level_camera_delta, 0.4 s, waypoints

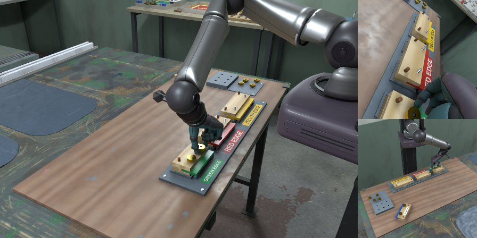R 72 543 789, 0 100 0, 63 0 78, 16, tips 15 25 124, 15 69 125, 6 43 74, -10 40 66, -22 39 60. Base. Camera 602, 1 50 87, 100 -1 0

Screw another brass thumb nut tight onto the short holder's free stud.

R500500500500500500484t501509498i501490498m500500499r500500500l500500499 B500500500
